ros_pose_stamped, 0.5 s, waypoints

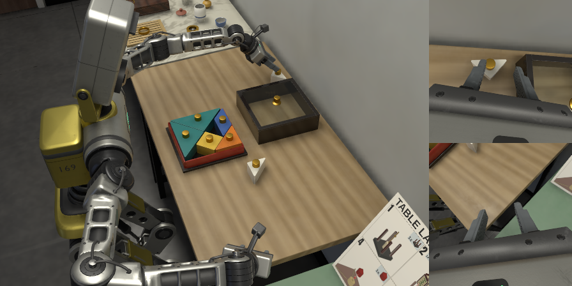R 365 -410 157, 35 61 -71, 87 -50 0, 51. L 681 414 105, 70 -5 -71, -6 -100 1, 52. Base. Camera 170 -1044 1192, 12 70 -70, 98 -22 -4
right_pose: {position: {x: 0.3654, y: -0.4096, z: 0.1574}, orientation: {x: -0.799, y: -0.463, z: -0.332, w: 0.190}}
right_gripper: {position: 0.0507}
left_pose: {position: {x: 0.6807, y: 0.4141, z: 0.1048}, orientation: {x: 0.924, y: -0.028, z: 0.382, w: 0.017}}
left_gripper: {position: 0.0516}
base: {forward: 0.0000, left: 0.0000, turn_left: 0.000}

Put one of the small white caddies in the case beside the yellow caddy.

right_pose: {position: {x: 0.3655, y: -0.4095, z: 0.1574}, orientation: {x: -0.799, y: -0.463, z: -0.332, w: 0.191}}
left_pose: {position: {x: 0.7031, y: 0.4337, z: 0.0940}, orientation: {x: 0.924, y: 0.003, z: 0.382, w: 0.000}}
base: {forward: -0.0001, left: 0.0000, turn_left: 0.000}
